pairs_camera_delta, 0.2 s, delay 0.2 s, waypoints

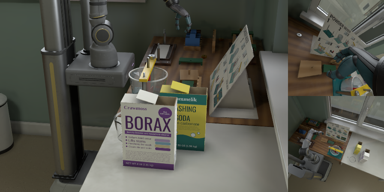R 179 -311 2036, 1 91 42, 71 29 -64, 41, tips 12 12 104, 18 66 105, 4 66 105. Base. Camera 821, -1 -91 -42

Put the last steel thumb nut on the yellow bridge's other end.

position x=+81 y=+27 z=+35 rotation rx=-0.3 ry=-12.5 rz=-5.7 grip=+1 thumb thumb_x=+0 thumb_y=+0 thumb_z=+0 index index_x=+0 index_y=+0 index_z=+0 middle middle_x=-1 middle_y=+1 middle_z=+0 | base forward=+0 left=+1 turn_left=+0.0
